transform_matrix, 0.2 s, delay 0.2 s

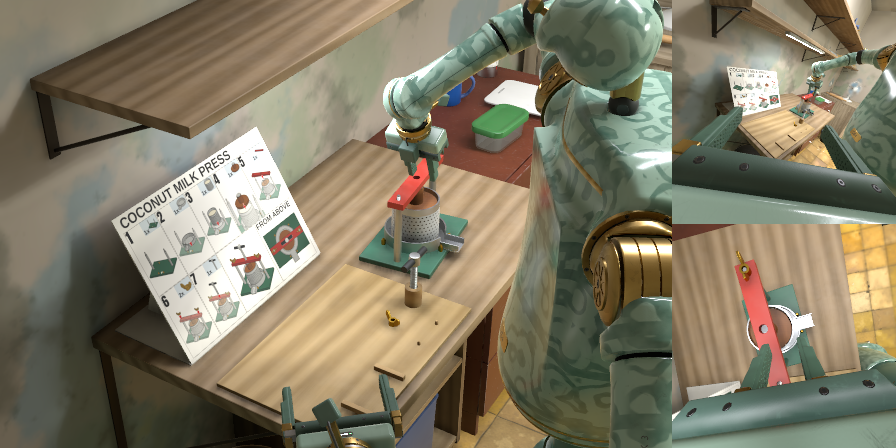R 246 -573 205, -17 -33 -93, -89 46 0, 36. L 379 224 343, 16 -98 -7, -99 -16 5, 110. Base. Camera 322 1128 1175, 5 -84 -54, -100 -5 -2
right matrix: -0.429 -0.888 -0.166 0.246 -0.825 0.460 -0.329 -0.573 0.369 -0.004 -0.930 0.205; gripper: 0.036
left matrix: 0.060 -0.986 0.159 0.379 -0.061 -0.162 -0.985 0.224 0.996 0.049 -0.070 0.343; gripper: 0.110
base: 0.000 0.000 0.000

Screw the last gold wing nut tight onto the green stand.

right matrix: -0.178 -0.982 -0.069 0.262 -0.913 0.191 -0.360 -0.472 0.367 -0.001 -0.930 0.204
left matrix: 0.060 -0.986 0.159 0.380 -0.061 -0.162 -0.985 0.225 0.996 0.049 -0.070 0.343
